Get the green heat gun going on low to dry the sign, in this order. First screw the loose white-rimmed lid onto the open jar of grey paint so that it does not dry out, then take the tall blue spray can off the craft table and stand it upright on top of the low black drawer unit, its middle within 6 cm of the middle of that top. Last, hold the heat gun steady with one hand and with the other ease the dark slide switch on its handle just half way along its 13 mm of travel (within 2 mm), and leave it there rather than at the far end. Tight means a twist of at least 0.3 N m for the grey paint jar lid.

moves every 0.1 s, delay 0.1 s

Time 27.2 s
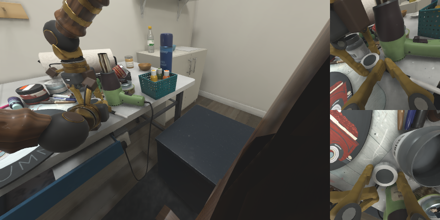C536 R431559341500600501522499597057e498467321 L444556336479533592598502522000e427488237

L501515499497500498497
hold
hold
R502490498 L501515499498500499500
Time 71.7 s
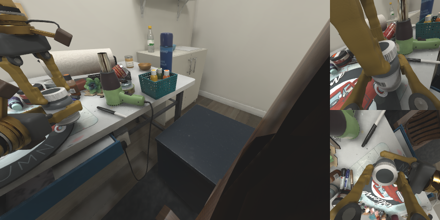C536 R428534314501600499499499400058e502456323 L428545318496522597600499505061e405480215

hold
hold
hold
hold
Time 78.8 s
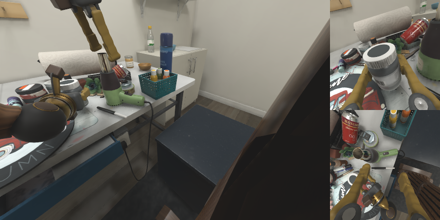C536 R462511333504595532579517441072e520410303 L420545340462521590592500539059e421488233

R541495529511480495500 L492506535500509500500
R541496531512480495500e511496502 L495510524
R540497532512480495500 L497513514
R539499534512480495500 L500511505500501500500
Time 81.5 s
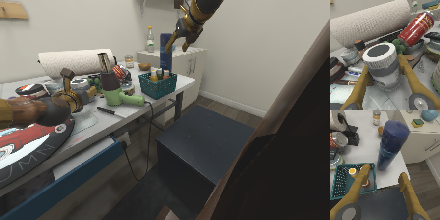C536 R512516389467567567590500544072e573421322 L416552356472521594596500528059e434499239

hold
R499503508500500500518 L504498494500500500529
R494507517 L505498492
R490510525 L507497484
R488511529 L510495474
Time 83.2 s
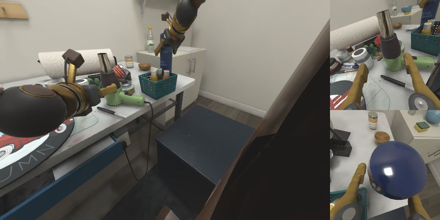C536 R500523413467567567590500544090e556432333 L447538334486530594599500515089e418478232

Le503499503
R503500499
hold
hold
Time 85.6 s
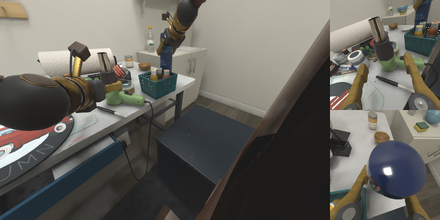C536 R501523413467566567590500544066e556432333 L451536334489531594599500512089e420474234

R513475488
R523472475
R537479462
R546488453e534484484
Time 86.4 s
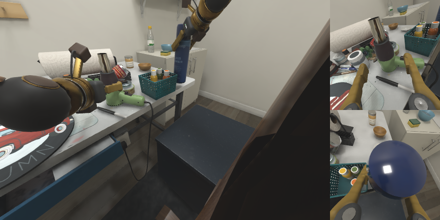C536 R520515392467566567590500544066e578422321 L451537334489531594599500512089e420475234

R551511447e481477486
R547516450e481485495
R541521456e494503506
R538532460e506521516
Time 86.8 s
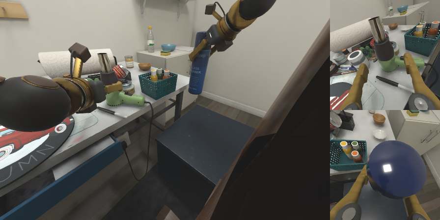C536 R537522374468568567590499544066e581416314 L451537334489531594599500512089e420475234

R535543463e506534527
R533551465e500543535
R535557463e496550539
R534557465e505556533
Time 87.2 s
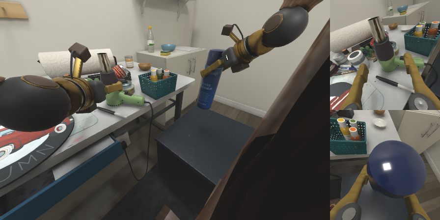C536 R547536363467565568590500544066e585425319 L451537334489531594599500512089e419475234

R531555468
R526551473
R519546481
R512541488
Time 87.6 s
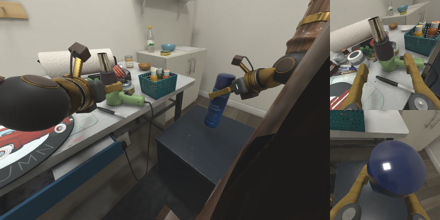C536 R557555353467566568590500544066e590444328 L451537334489532594599500512089e419475234

R506534493
R503527496
R502518498
R502511498
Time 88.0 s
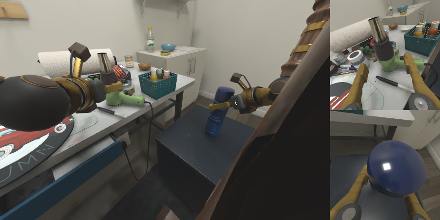C536 R558566351467566568590499544066e596458329 L451537334489532594599500512089e419475234

hold
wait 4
R501499499
hold
hold
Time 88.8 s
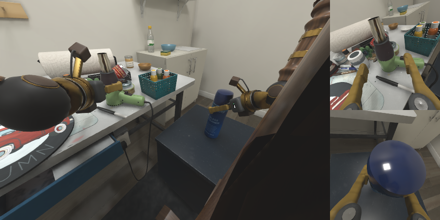C536 R559568351468566567590500544066e598461328 L451537334489531594599500512089e420475234

hold
R501501499500500500529
hold
hold
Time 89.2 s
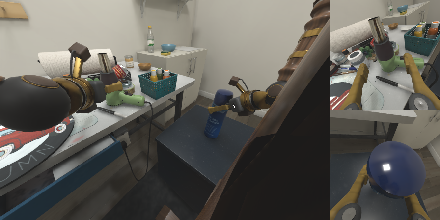C536 R558568351467566567590500544075e598461328 L451537334489531594599500512089e420475234

R502501499
R502498499
R502483498498500499500
R502467499495500497500
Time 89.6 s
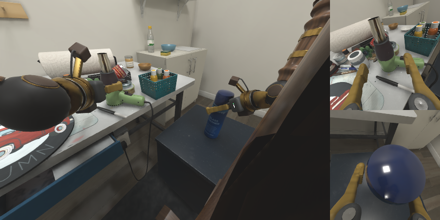C536 R558568351467567567590500544095e598461328 L451537334489531594599500512089e420475234

R501452501492500496500
R499445505491500495500
R496443512491500495500
R490444518491499495500
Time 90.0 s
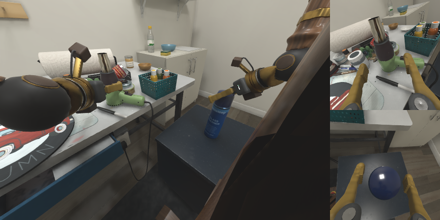C536 R558552352470574561590500544095e588442328 L451537334489531594599500512089e420475234

R477451518494495497500
R464459512496489500500
R454472501500484503500
R450483494503480505500 L501500500
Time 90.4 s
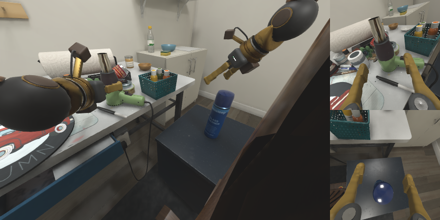C536 R549536357468578553586501550095e579420319 L451537334489531594599500512089e420475234

R447490488505479506500e488505510 L500501507
R446493487505478507500e488509514 L499501516
R446494486505478507500 L498502526
R446494486505478507500 L497503532
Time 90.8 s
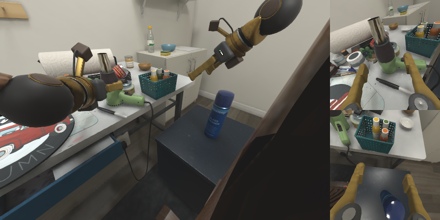C536 R530532354452574548572503569095e578419318 L450537337489531594599500512089e420475235

R447494486505478507500 L497502533
R446494485505478507500 L497502531
R447494485505478507500e489519520 L497501527
R446494485505478507500e487521521 L498500522
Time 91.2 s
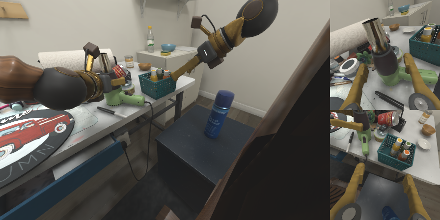C536 R512530349436567537553503585095e577422321 L449538348489531594599500512089e426478239

R447494485505478507500e487523521 L499499517
R448494485504479507500e493528521 L500499512
R456494487504482506500e499531520
R466495490503486505500e501529517 L501500502
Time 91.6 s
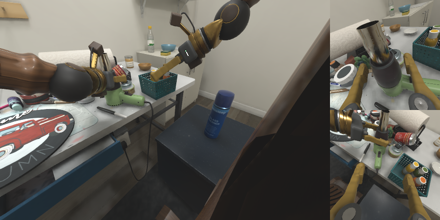C536 R494528345424560523530501595095e574427326 L448538354489531594599500512089e431480241

R480497494502491504500e499521513
R492499496501495502500e496514509
hold
hold
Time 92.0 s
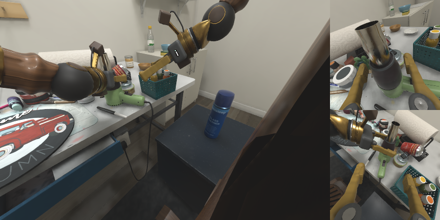C536 R486527343420557517520500598095e576433329 L448538355489531594599500512089e431480242

hold
R498502500500500500460 L501500498500500500460
R495504500500500500460e488512510 L501500498500500500460
R491507501500500500460e485515513 L501500498500500500460
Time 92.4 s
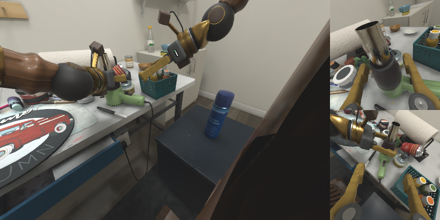C536 R486527343420557517520500598095e576433329 L448538355489531594599500512078e431480242

R489509502e484517514 L501500499500500500460
R487509502 L501500499501500500490
R486509502500500500460 L501500499501500500490
R485510502500500500460 L501500499501500500490
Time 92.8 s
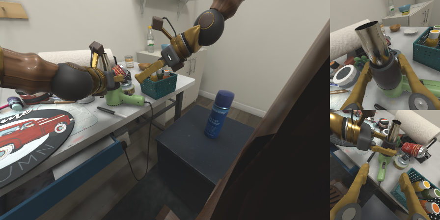C536 R481530344420557516520500598067e573437332 L448538355489531594599500512062e431480242

R484511502501500500472
R482513502
R479513503
R477514504
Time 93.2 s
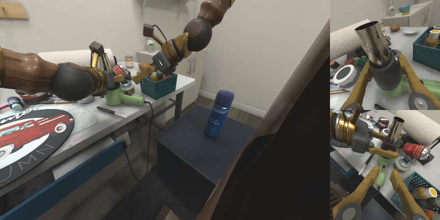C536 R475534345420557517520499598028e566439335 L448538355489531594599500512062e431480242

R477515504
R480513503e474521510
R484511502
R491506501
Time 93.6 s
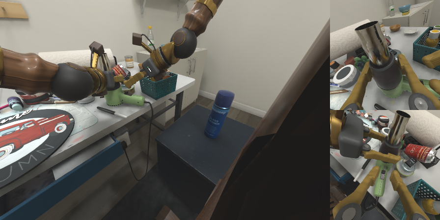C536 R467538347420557517520499598028e557443338 L448538355489531594599500512062e431480242

R496503500
hold
hold
hold
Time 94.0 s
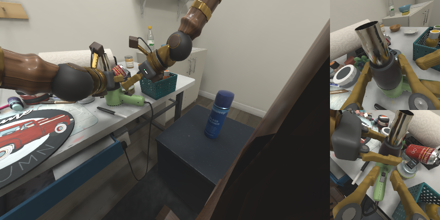C536 R465540347420557517520499598028e555446339 L448538355489531594599500512062e431480242

R499504500
R496508500
R493512501
R492514501
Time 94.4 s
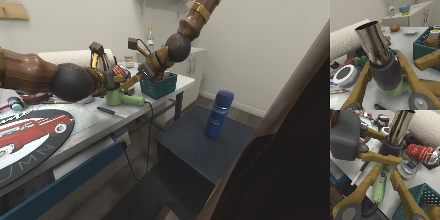C536 R464541348420557517520499598028e554447339 L448538355489531594599500512062e431480242

R492514501
R493513501500501500500
R494509500
R496507500
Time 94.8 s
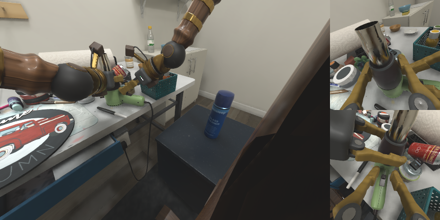C536 R461546348420557517521499598028e550450340 L448538355489531594599500512062e431480242

hold
hold
hold
hold
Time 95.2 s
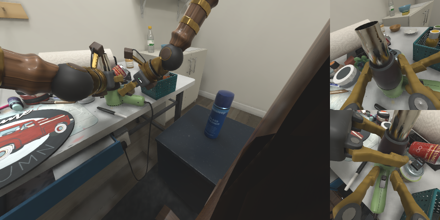C536 R460547349420557518521499598028e548452341 L448538355489531594599500512062e431480242

R501500499500500500472
hold
hold
hold
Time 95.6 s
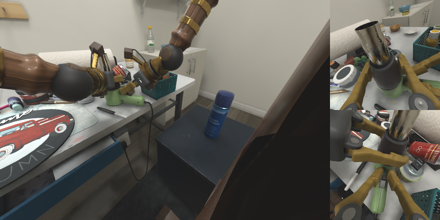C536 R460547349420557518521499598010e548452341 L448538355489531594599500512062e431480242

hold
hold
hold
hold
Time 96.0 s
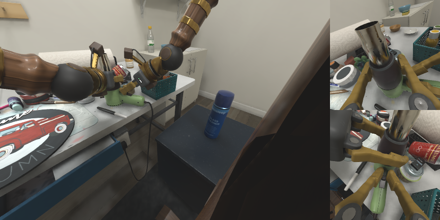C536 R460547349420557518521499598010e548452341 L448538355489531594599500512062e431480242

R502500498
R503500498
R504500498
R504500498
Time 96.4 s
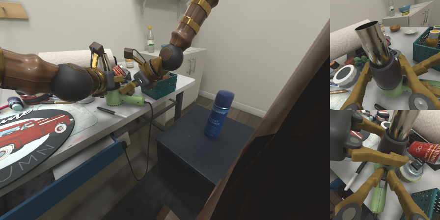C536 R460547349420557518521499598010e548452341 L448538355489531594599500512062e431480242

R505500498
R505500498
R504500498
R503500498
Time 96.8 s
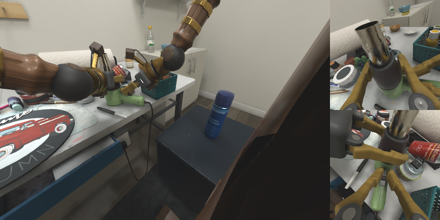C536 R462547348420557518521499598010e549452341 L448538355489531594599500512062e431480242

hold
hold
hold
hold
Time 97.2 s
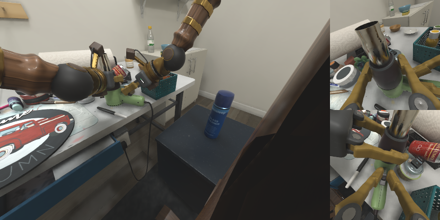C536 R462547348420557518521499598010e550452341 L448538355489531594599500512062e431480242

hold
hold
R501499498500499500517
hold
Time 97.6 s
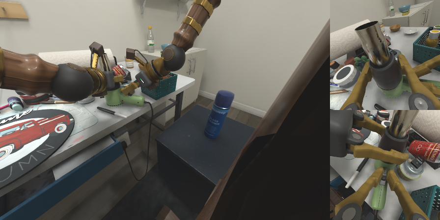C536 R462547348420557518521499598010e550452341 L448538355489531594599500512062e431480242

hold
hold
hold
hold
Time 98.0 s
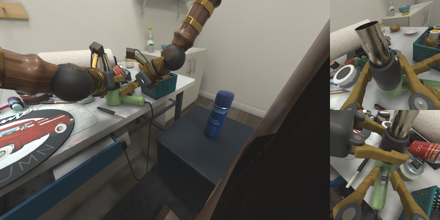C536 R462547348420557517520500598027e550452341 L448538355489531594599500512062e431480242

hold
hold
R501501499
hold
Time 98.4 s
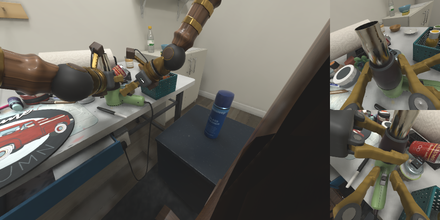C536 R462547348420557517520500598027e550452341 L448538355489531594599500512062e431480242

R501501499
hold
hold
R505495498 L501500499500500500520
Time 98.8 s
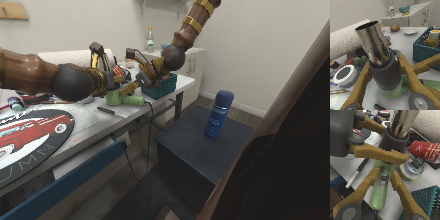C536 R462547348420557517520500598027e550452341 L448538355489531594599500512062e431480242

R510490497 L501500497
R518482495 L502499490
R524476494 L504497480
R530472493e527482493 L506495467
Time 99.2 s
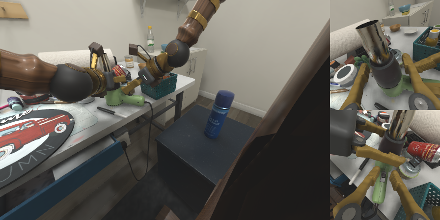C536 R465543347420557517520500598027e554450340 L448538353489532594599500512082e431480241

R534470492 L507493456
R537470492 L507492448e474488482
R537471491 L507493446
R532475492 L506494453
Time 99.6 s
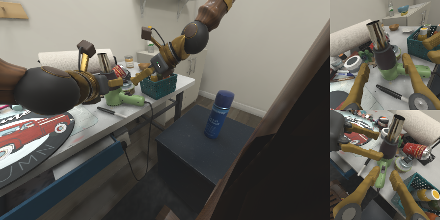C536 R476533345420557517520500598027e567443336 L450536339489531594599500512082e423476236

R525481494 L506496463
R516488496 L504497477
hold
hold
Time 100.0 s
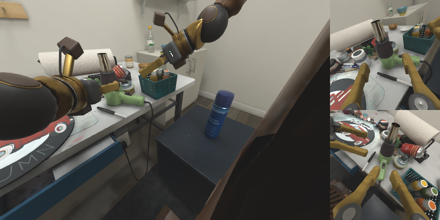C536 R483527343420557517520500598027e579438331 L451534328489531594599500512082e417472231

hold
hold
hold
hold
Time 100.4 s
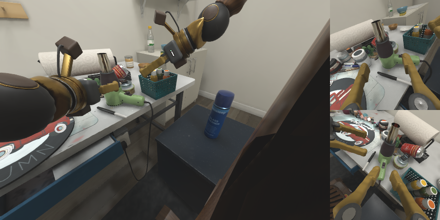C536 R484527343420557517520500598027e579437330 L451534327489531594599500512082e417472231

R503500500
hold
hold
hold
